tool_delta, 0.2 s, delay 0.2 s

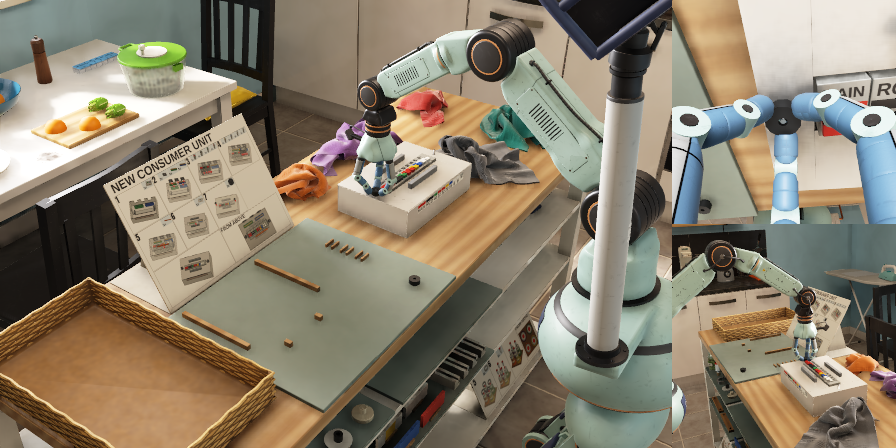R 94 976 1675, 0 100 -1, 96 1 27, 18, tips 0 -17 146, 15 6 146, -15 10 146. Base. Camera 1074, 0 54 84, 100 0 0

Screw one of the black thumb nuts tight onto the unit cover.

R499500499500500481505t500496500i503501500m497502500 B500500500
